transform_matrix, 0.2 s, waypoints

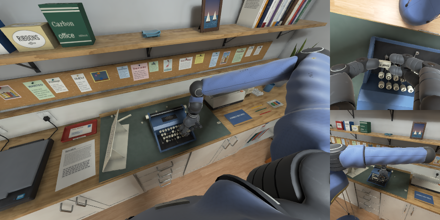R 526 -360 98, 0 0 -100, -14 99 0, 21, tips 0 -24 159, 15 19 160, -15 21 161. Base. Head -20 45. Camera 131 -35 806, 66 -24 -71, -34 -94 0
matrix: -0.990 -0.141 -0.001 0.526 -0.141 0.990 -0.004 -0.360 0.001 -0.004 -1.000 0.098; gripper: 0.021; thumb: 0.000 -0.024 0.159; index: 0.015 0.019 0.160; middle: -0.015 0.021 0.161
base: 0.000 0.000 0.000
head: -0.348 0.785

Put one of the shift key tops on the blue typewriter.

matrix: -0.994 -0.108 -0.003 0.521 -0.108 0.994 0.003 -0.356 0.002 0.003 -1.000 0.079; gripper: 0.018; thumb: 0.000 -0.022 0.159; index: 0.015 0.018 0.160; middle: -0.015 0.019 0.160
base: 0.000 0.000 0.001
head: -0.347 0.784
